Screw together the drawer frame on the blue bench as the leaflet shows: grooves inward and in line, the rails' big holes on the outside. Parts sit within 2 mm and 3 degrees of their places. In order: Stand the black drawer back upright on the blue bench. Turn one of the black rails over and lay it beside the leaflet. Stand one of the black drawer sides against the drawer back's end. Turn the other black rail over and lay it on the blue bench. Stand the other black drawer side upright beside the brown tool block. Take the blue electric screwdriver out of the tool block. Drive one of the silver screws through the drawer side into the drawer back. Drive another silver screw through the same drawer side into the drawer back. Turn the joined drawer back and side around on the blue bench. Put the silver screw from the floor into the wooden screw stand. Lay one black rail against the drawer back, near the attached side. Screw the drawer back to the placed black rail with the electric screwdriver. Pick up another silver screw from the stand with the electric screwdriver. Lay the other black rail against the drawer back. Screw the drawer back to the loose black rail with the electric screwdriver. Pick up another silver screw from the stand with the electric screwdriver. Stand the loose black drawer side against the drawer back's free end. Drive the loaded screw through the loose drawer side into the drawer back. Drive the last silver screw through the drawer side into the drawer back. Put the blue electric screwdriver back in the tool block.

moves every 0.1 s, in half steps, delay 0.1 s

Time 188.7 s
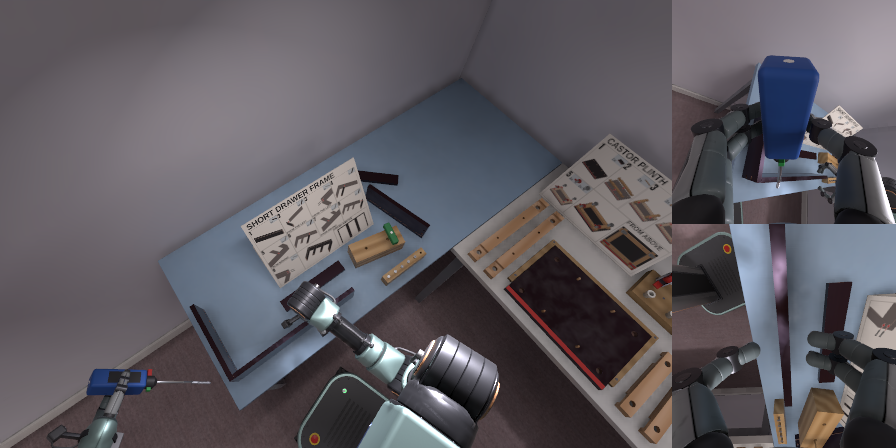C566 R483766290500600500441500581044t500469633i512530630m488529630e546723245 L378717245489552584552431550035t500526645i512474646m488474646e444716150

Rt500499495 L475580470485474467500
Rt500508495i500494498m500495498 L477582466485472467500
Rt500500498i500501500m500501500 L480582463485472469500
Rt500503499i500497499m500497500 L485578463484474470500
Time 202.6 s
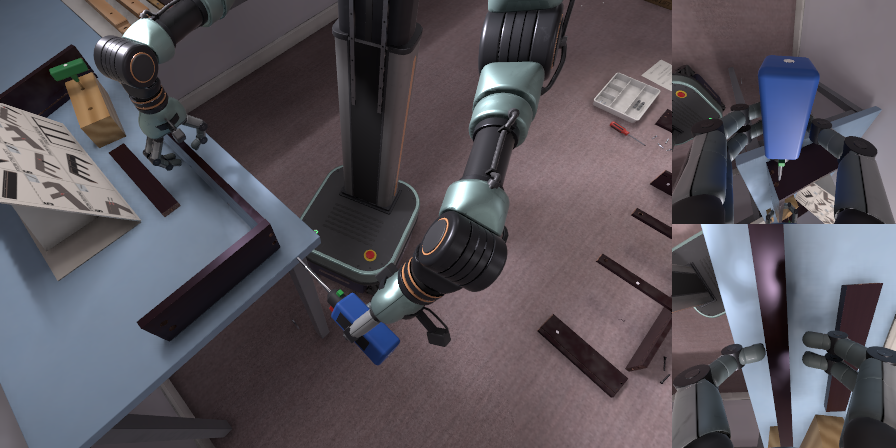C560 R411648384500600500427500431036t500473630i512526630m488526630e448587454 L504643287453588489433457439035t500527645i512474646m488474646e561581367

R512434517491470499500t500505500m500495500
R521448525487450500500i500495500m500495500
R529460531484436501500t500502500i500495500m500497500 L501496504
R534462535480426504500t500502500
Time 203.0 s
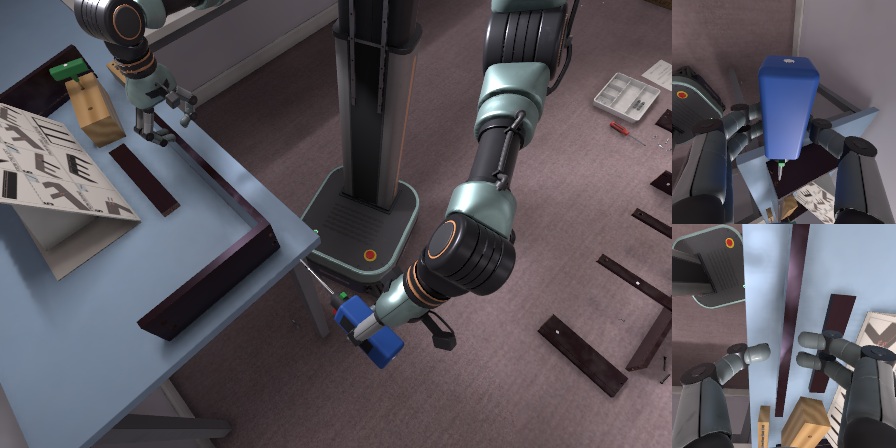C560 R413634386501600496438497421026t500478630i512522630m488520630e450587459 L504642286453588489433457439035t500527645i512474646m488474646e561580366

R536462533479426507500t500503500i500497500
R538458532478424509500t500501499
R540456531478424509500t500507496i500494497m500494497
R543456528478424511500t500502499i500498500m500498500
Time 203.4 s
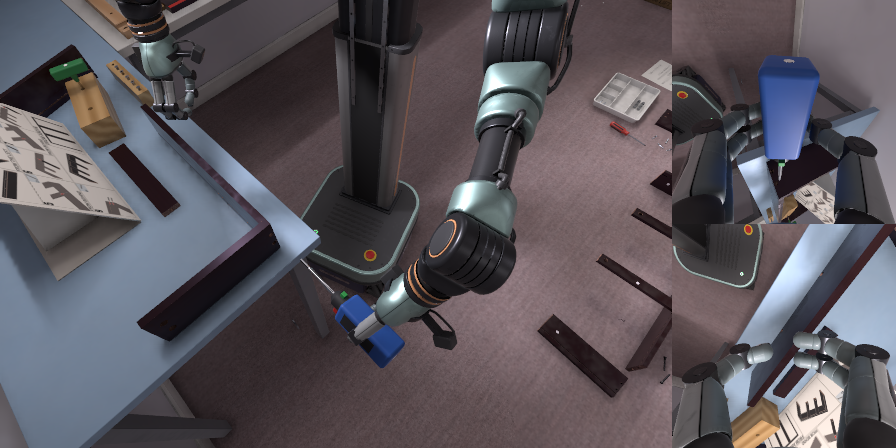C560 R421625393503598481493481402019t500480630i512517630m488517630e454584473 L505642287453588489433457439035t500527645i512474646m488474646e562580366

R542464526479426513500t500507497i500495498m500495498
R543482524475426514500t500499502i500503502m500503502
R543504522474426517500t500498502
R543524522473428519500
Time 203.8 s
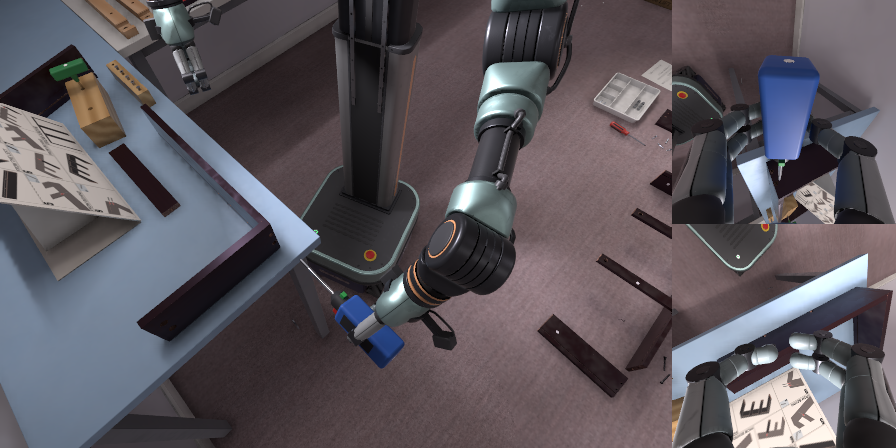C560 R430618397507594468546468417010t500486627i512513629m488513629e458579487 L505642286453588489433457439035t500527645i512474646m488474646e561580366

R542534524472430524500
R539538529471432528500
R536532534471436533500
R532528540471440535500
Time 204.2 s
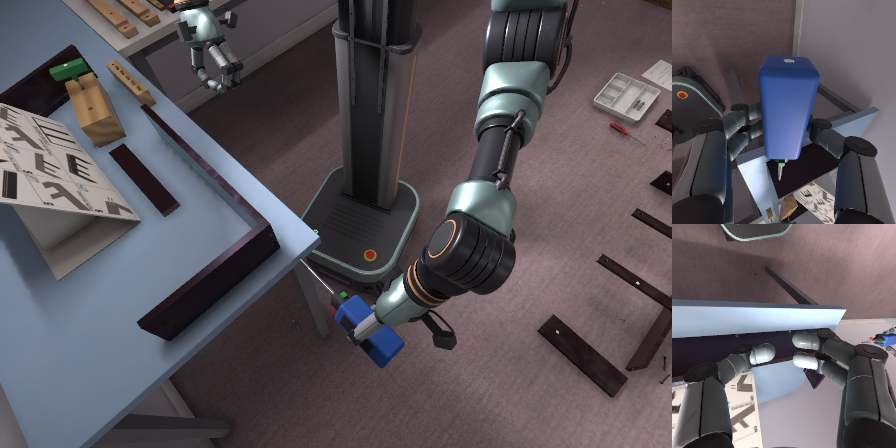C560 R439624402512588455584467457017t500482629i512516631m488517631e465569500 L505642286453588489433457439035t500527645i512474646m488474646e561580366

R529524543472446536500
R519516534480460530500
R512508525488474523500
R504504513494486513500 Li500533484m500533485
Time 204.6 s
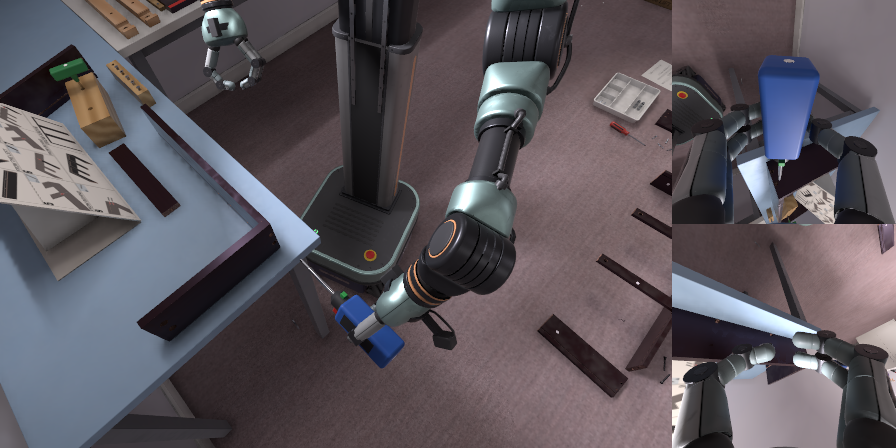C560 R444629409511582444599484497017t500482629i512517631m488517631e469557511 L505642287453588489433457439035t500527645i512474646m488474646e561580366

hold
hold
R501498502
hold
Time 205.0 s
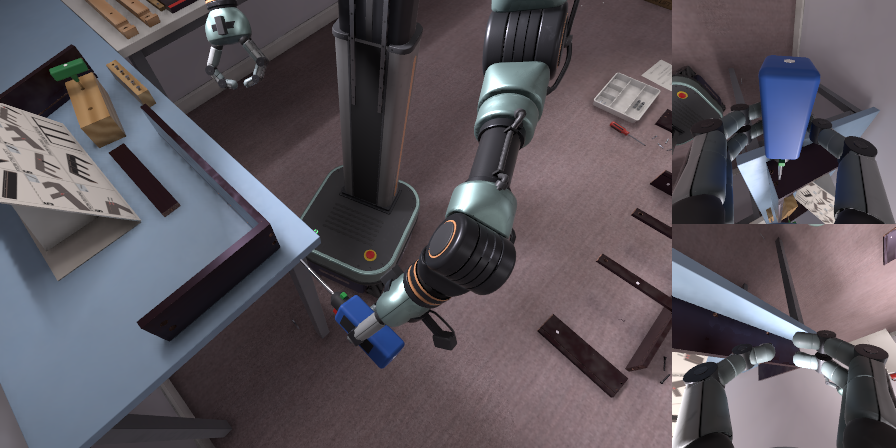C560 R445629410510581442599490503017t500482629i512517631m488517631e470555513 L505642286453588489433457439035t500527645i512475646m488475646e561580366

hold
L503496503
L506496504
hold
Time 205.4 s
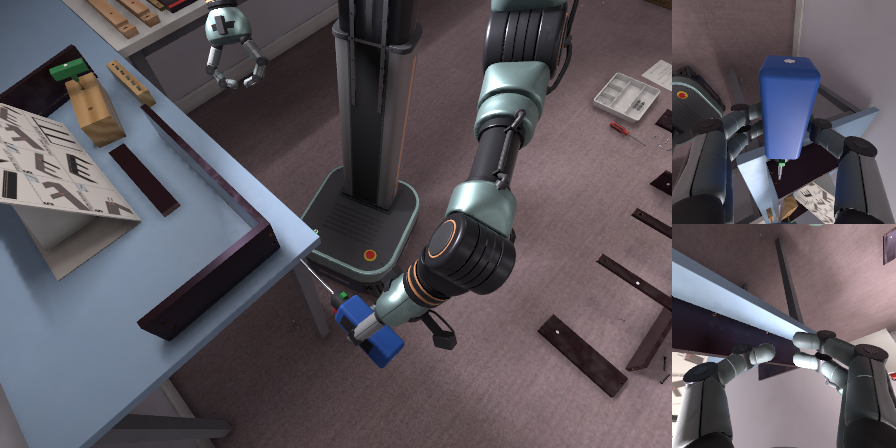C560 R445629410510581442599490503017t500482629i512517631m488517631e470555513 L505642287453588489433457439035t500527645i512475646m488475646e561580366

hold
hold
B500500502
B500501507
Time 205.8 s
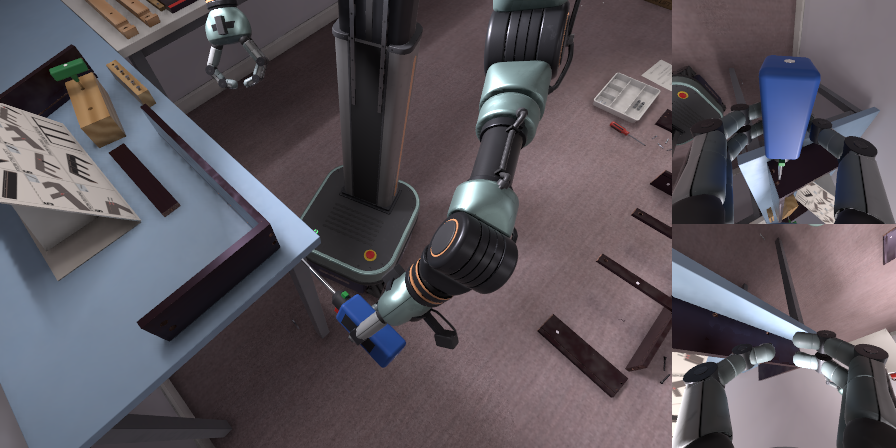C560 R445629410510581442599490503017t500482629i512517631m488517631e470555513 L505642287453588489433457439035t500527645i512475646m488475646e562580366

B500502517
B500502528
B500503539
B501504547
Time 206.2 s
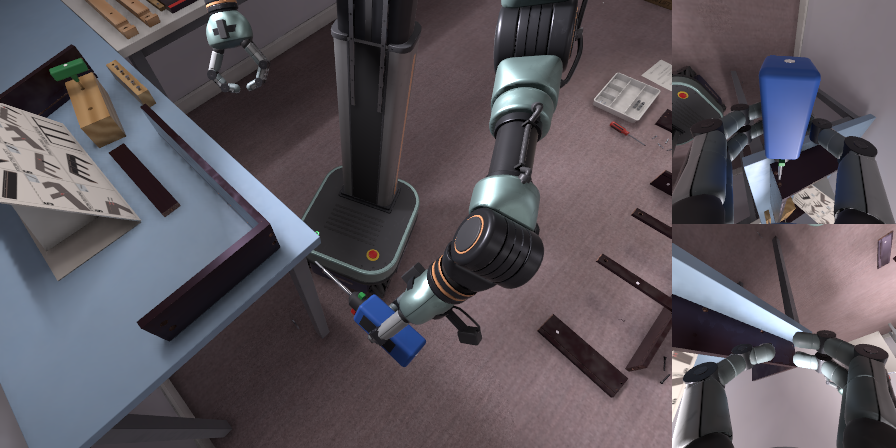C560 R447629407513581443599490509017t500482629i512517631m488517631e468555511 L515642287454588486437457435035t500527645i512475646m488475646e566580369

B501506556
B500506565
B500506571
B500506575
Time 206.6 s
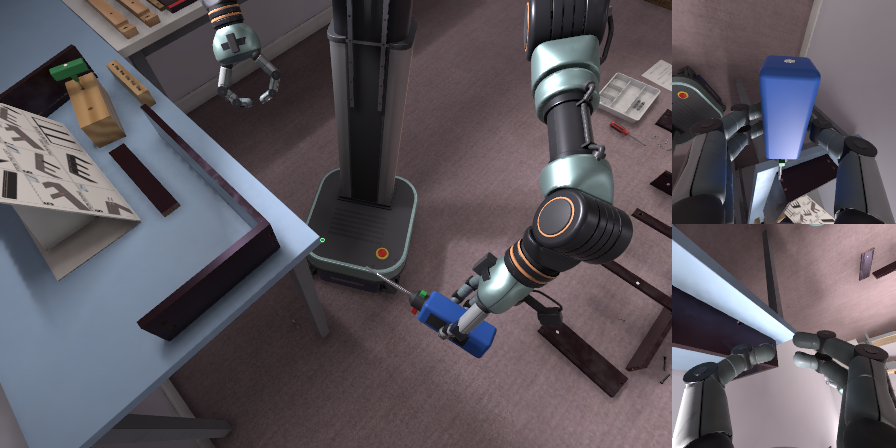C560 R456629396523581446596490525017t500482629i512517631m488517631e459555502 L542642289457588479449457425035t500527645i512475646m488475646e578580378

B501507580
B500508584
B500508585
B500508584
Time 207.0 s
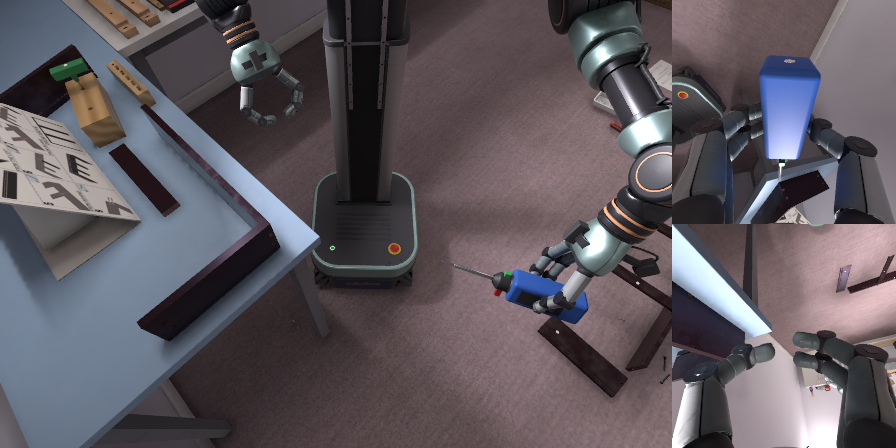C560 R470629384535581453588490547017t500482629i512517631m488517631e449555489 L579642300463588470467457416035t500527645i512475646m488475646e593580394

B501507584
B501507580
B500507576
B500507570
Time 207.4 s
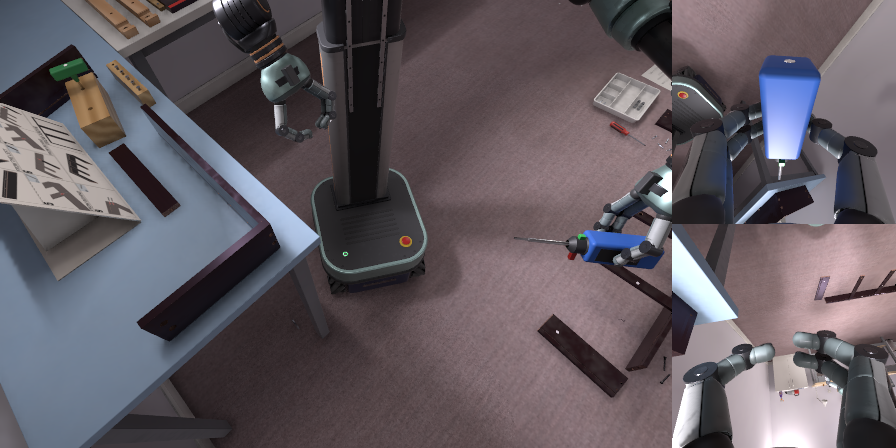C560 R488629375545581462574490566017t500482629i512517631m488517631e442555472 L613642319471588462488457410035t500527645i512475646m488475646e604580414

B500506564
B500505555
B500504547
B500503538
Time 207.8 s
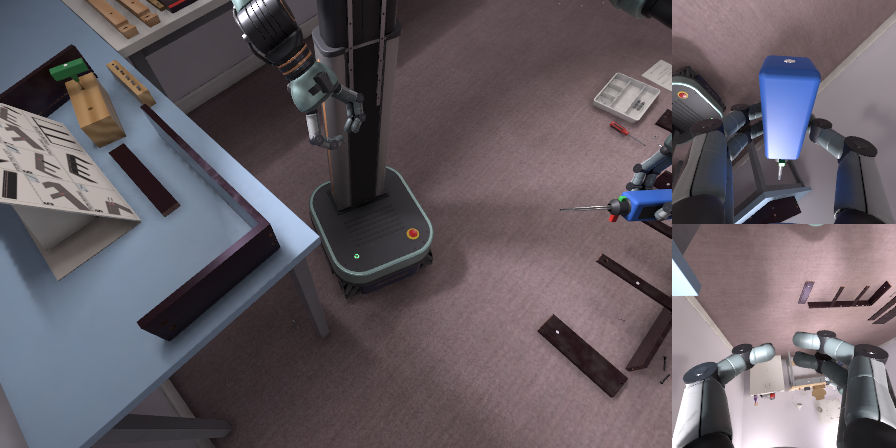C560 R502629372551581471561490578017t500482629i512517631m488517631e439555458 L635642339478588457504457410035t500527645i512475646m488475646e610580432

B500502529
B500501518
B501501508
hold
